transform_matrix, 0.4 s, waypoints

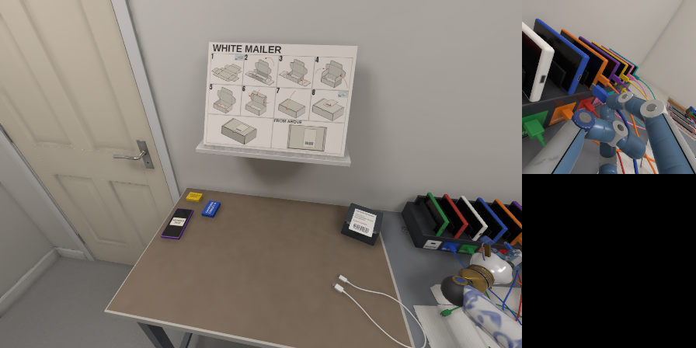R 561 -494 117, 58 -82 2, -81 -58 -3, 11, tips 0 28 99, 7 1 144, -6 1 144. Base. Camera 26 165 720, 79 13 -60, 17 -99 0
matrix: -0.033 -0.815 0.579 0.561 -0.004 -0.579 -0.815 -0.494 0.999 -0.029 0.016 0.117; gripper: 0.011; thumb: 0.000 0.028 0.099; index: 0.007 0.001 0.144; middle: -0.006 0.001 0.144
base: 0.000 0.000 0.000

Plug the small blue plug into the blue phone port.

matrix: -0.032 -0.815 0.579 0.576 -0.004 -0.579 -0.815 -0.494 0.999 -0.029 0.015 0.113; gripper: 0.000; thumb: 0.000 0.027 0.100; index: -0.001 0.000 0.139; middle: 0.002 -0.001 0.139
